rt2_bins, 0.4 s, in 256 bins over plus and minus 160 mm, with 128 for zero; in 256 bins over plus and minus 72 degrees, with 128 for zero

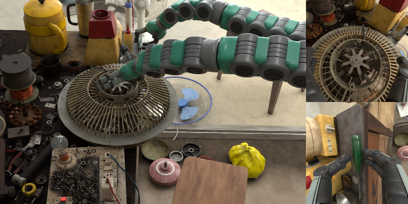R 1029 -329 20, 62 -1 -78, -75 -29 -59, 27, tips 0 -23 146, 12 21 146, -12 22 147. L 947 95 182, 67 -32 -67, -43 -91 0, 126, tips 0 93 134, 12 -92 135, -12 -92 135. Camera 435 1195 1163, 24 -70 -67, -94 -35 3

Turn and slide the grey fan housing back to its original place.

0 129 127 129 128 128 128 198 128 128 128 128 128 128 128 128 128 128 128 128 128 128 128 1 128 128 128 128 128 128 128 128 128
